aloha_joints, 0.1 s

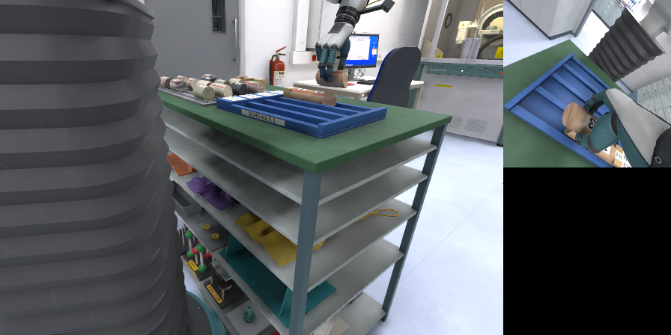R joints -5 77 70 99 -106 -141, 222 -627 985, 5 -7 -100, -54 84 -8, 42, tips 15 18 124, 24 75 125, 6 75 125, -10 42 56, -22 42 51. Torso joints 453. Base. Camera -548 -253 1060, 90 -16 -41, -17 -99 1
[-0.080, 1.337, 1.222, 1.720, -1.855, -2.464, 0.44, 0.015, 0.018, 0.124, 0.024, 0.075, 0.125, 0.006, 0.075, 0.125, -0.010, 0.042, 0.056, -0.022, 0.042, 0.051, 0.453, 0.000, 0.000, 0.000]

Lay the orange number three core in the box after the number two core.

[-0.084, 1.342, 1.232, 1.727, -1.853, -2.455, 0.29, 0.018, 0.053, 0.114, 0.022, 0.058, 0.121, 0.006, 0.057, 0.120, -0.010, 0.042, 0.056, -0.021, 0.042, 0.051, 0.453, -0.008, -0.012, -0.033]
